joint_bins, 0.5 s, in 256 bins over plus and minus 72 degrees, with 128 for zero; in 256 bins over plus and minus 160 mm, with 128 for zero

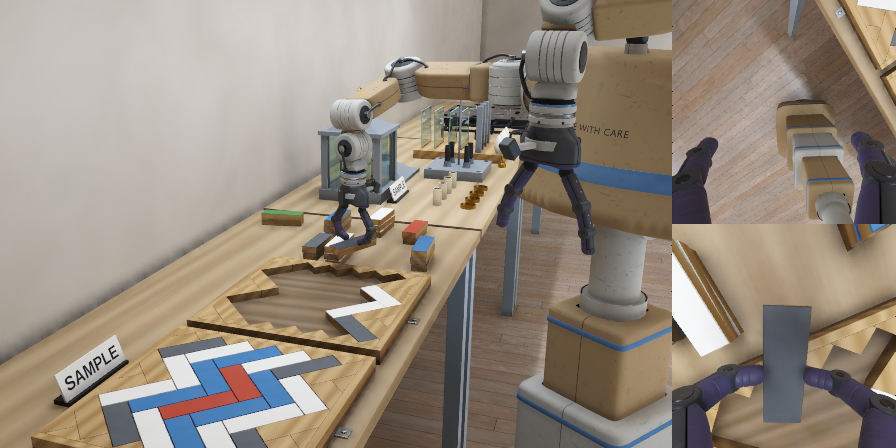R joints 88 85 -106 103 -72 -5 9, 262 -533 84, 0 -1 -100, -14 99 -1, 32, tips 0 -25 130, 0 24 131. L joints 130 7 -124 77 -72 45 -115, 441 167 330, 0 0 -100, 0 -100 0, 126, tips 0 75 146, 0 -74 147. Torso joints 570. Base. Camera 1218 794 638, -54 -79 -30, -82 57 -1

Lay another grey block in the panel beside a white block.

133 106 112 151 137 117 196 35 128 128 128 128 128 128 128 128 128 128 128 128 128 255 128 128 128 128 128 128 127 128 128 128
